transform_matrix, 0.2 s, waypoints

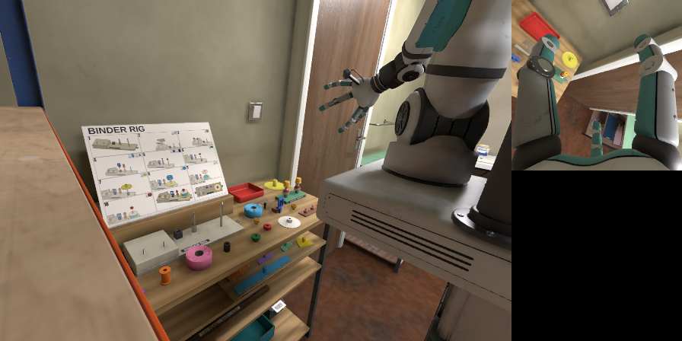R 409 -280 429, 83 -17 -53, -18 -98 4, 158, tips 0 -90 147, 85 -28 147, 53 73 147, -53 73 147, -85 -28 147. Base. Camera -32 563 458, 68 -66 -31, -68 -73 7
matrix: 0.530 -0.177 0.829 0.409 -0.062 -0.983 -0.170 -0.280 0.845 0.039 -0.533 0.429; gripper: 0.158; thumb: 0.000 -0.090 0.147; index: 0.085 -0.028 0.147; middle: 0.053 0.073 0.147; ring: -0.053 0.073 0.147; little: -0.085 -0.028 0.147
base: 0.000 0.000 0.000

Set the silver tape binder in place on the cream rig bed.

matrix: 0.530 -0.177 0.829 0.411 -0.062 -0.984 -0.170 -0.278 0.845 0.039 -0.533 0.429; thumb: 0.000 -0.088 0.147; index: 0.084 -0.027 0.147; middle: 0.052 0.072 0.147; little: -0.084 -0.027 0.147
base: 0.000 0.001 0.000
